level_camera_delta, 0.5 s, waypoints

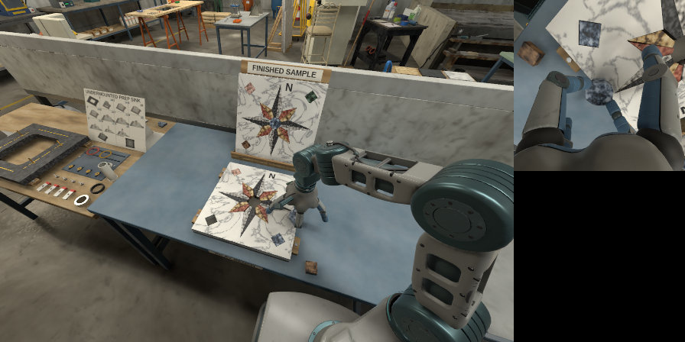R 140 611 361, 1 100 -1, 17 1 99, 44, tips 0 -32 157, 98 0 156, 0 31 157, -97 0 156. Base. Camera 693, 0 73 68, 100 0 0

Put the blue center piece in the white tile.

R390500560501511501485t500509497i500500500m500483493r499500499 B500500500
